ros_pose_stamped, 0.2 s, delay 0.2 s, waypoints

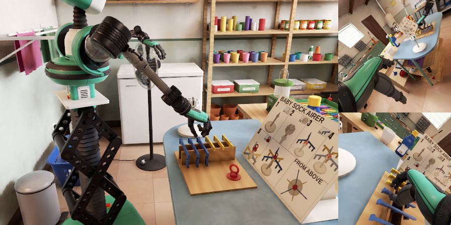R 331 -476 105, 11 2 -99, 93 -37 10, 15, tips 15 32 124, 24 62 125, 6 62 125, -10 40 66, -21 39 60. L 495 222 306, 8 -25 -97, -33 91 -26, 96, tips 15 12 123, 21 -106 124, 4 -106 125, -13 -107 122, -28 -104 102. Base. Camera -300 -1296 585, 48 81 -35, 86 -51 -1
right_pose: {position: {x: 0.3313, y: -0.4758, z: 0.1047}, orientation: {x: 0.825, y: 0.563, z: 0.051, w: 0.024}}
right_gripper: {position: 0.0154}
right_thumb: {thumb_x: 0.0155, thumb_y: 0.0316, thumb_z: 0.1239}
right_index: {index_x: 0.0238, index_y: 0.0617, index_z: 0.1250}
right_middle: {middle_x: 0.0063, middle_y: 0.0623, middle_z: 0.1251}
right_ring: {ring_x: -0.0099, ring_y: 0.0404, ring_z: 0.0664}
right_little: {little_x: -0.0210, little_y: 0.0394, little_z: 0.0599}
left_pose: {position: {x: 0.4946, y: 0.2220, z: 0.3056}, orientation: {x: -0.171, y: 0.977, z: -0.129, w: 0.018}}
left_gripper: {position: 0.0960}
left_thumb: {thumb_x: 0.0150, thumb_y: 0.0120, thumb_z: 0.1231}
left_index: {index_x: 0.0211, index_y: -0.1057, index_z: 0.1242}
left_middle: {middle_x: 0.0040, middle_y: -0.1062, middle_z: 0.1253}
left_ring: {ring_x: -0.0125, ring_y: -0.1069, ring_z: 0.1215}
left_little: {little_x: -0.0281, little_y: -0.1044, little_z: 0.1022}
base: {forward: 0.0000, left: 0.0000, turn_left: 0.000}

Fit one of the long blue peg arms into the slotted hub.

right_pose: {position: {x: 0.3317, y: -0.4749, z: 0.0824}, orientation: {x: 0.825, y: 0.563, z: 0.051, w: 0.024}}
right_gripper: {position: 0.0152}
right_thumb: {thumb_x: 0.0155, thumb_y: 0.0315, thumb_z: 0.1239}
right_index: {index_x: 0.0234, index_y: 0.0614, index_z: 0.1259}
right_middle: {middle_x: 0.0062, middle_y: 0.0618, middle_z: 0.1256}
right_ring: {ring_x: -0.0099, ring_y: 0.0403, ring_z: 0.0668}
right_little: {little_x: -0.0208, little_y: 0.0394, little_z: 0.0601}
left_pose: {position: {x: 0.4945, y: 0.2221, z: 0.3060}, orientation: {x: -0.173, y: 0.976, z: -0.129, w: 0.017}}
base: {forward: 0.0001, left: 0.0003, turn_left: 0.000}
